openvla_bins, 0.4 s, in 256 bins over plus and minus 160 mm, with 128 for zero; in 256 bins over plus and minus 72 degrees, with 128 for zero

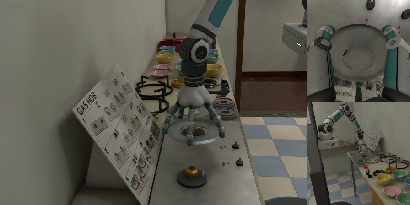R 127 83 1028, 5 93 36, -76 27 -59, 158, tips 0 -94 144, 89 -29 144, 55 75 145, -55 75 145, -89 -29 144. Base. Camera 521, -4 -93 -35

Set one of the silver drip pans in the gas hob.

117 153 57 128 125 127 251 128 128 128 128 128 128 128 128 128 128 128 128 128 128 128 128 128 128
